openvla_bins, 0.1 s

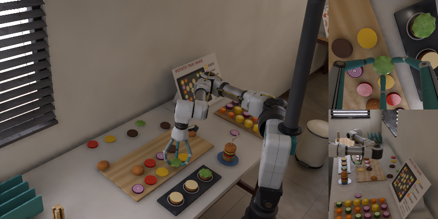R 56 243 1592, -9 84 54, -6 54 -84, 53, tips 0 -33 199, 29 16 199, -29 16 199. Base. Camera 1113, 9 -84 -54

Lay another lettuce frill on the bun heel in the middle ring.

137 136 115 128 128 128 56 128 128 128 128 128 128 128 128 128 128 128 128
